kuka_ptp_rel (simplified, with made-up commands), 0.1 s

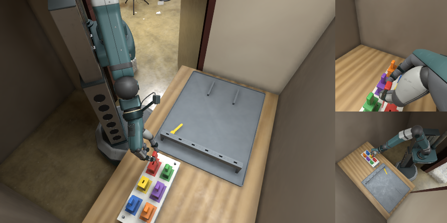R joints 93 32 109 -9 50, 58 -635 211, 44 -37 -82, -66 -75 -1, 8, tips 15 30 124, 15 62 126, 6 44 71. Torso joints 670. Base. Camera 6 -902 828, 21 55 -81, 94 -35 0

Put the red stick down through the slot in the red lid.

PTP_REL {A1 0.55, A2 -0.32, A3 1.19, A4 -0.87, A5 -0.05}
GRIP(0.0)
